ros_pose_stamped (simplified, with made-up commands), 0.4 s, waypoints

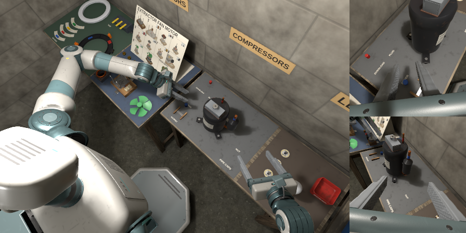R 507 -265 287, 47 64 -61, 81 -59 0, 96. L 570 162 159, 41 -49 -76, -77 -64 0, 38. Base. Camera 236 -220 1068, 22 34 -91, 70 -70 -10
right_pose: {position: {x: 0.5065, y: -0.2649, z: 0.2865}, orientation: {x: -0.800, y: -0.404, z: -0.395, w: 0.200}}
right_gripper: {position: 0.0963}
left_pose: {position: {x: 0.5701, y: 0.1618, z: 0.1592}, orientation: {x: 0.851, y: -0.397, z: 0.310, w: 0.146}}
left_gripper: {position: 0.0384}
base: {forward: 0.0000, left: 0.0000, turn_left: 0.000}

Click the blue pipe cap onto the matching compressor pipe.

right_pose: {position: {x: 0.5068, y: -0.2647, z: 0.2865}, orientation: {x: -0.801, y: -0.404, z: -0.395, w: 0.200}}
left_pose: {position: {x: 0.5807, y: 0.1815, z: 0.0585}, orientation: {x: 0.861, y: -0.233, z: 0.437, w: 0.118}}
base: {forward: 0.0001, left: 0.0000, turn_left: 0.000}
